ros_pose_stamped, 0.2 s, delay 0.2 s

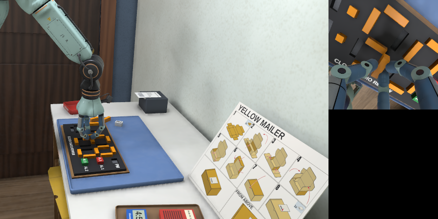R 377 23 918, -1 7 -100, 27 -96 -7, 11, tips 0 -18 147, 11 7 146, -8 6 146. Base. Camera 417 -1121 1463, 18 92 -35, 98 -15 10
pose: {position: {x: 0.3765, y: 0.0226, z: 0.9176}, orientation: {x: -0.990, y: -0.137, z: 0.003, w: 0.035}}
gripper: {position: 0.0110}
thumb: {thumb_x: 0.0000, thumb_y: -0.0180, thumb_z: 0.1471}
index: {index_x: 0.0107, index_y: 0.0066, index_z: 0.1457}
middle: {middle_x: -0.0083, middle_y: 0.0056, middle_z: 0.1462}
base: {forward: 0.0000, left: 0.0000, turn_left: 0.000}

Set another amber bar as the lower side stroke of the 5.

pose: {position: {x: 0.3660, y: 0.0151, z: 0.9002}, orientation: {x: -0.994, y: -0.100, z: 0.006, w: 0.035}}
gripper: {position: 0.0000}
thumb: {thumb_x: 0.0000, thumb_y: -0.0121, thumb_z: 0.1448}
index: {index_x: 0.0112, index_y: 0.0038, index_z: 0.1453}
middle: {middle_x: -0.0070, middle_y: 0.0003, middle_z: 0.1440}
base: {forward: 0.0000, left: -0.0001, turn_left: 0.000}
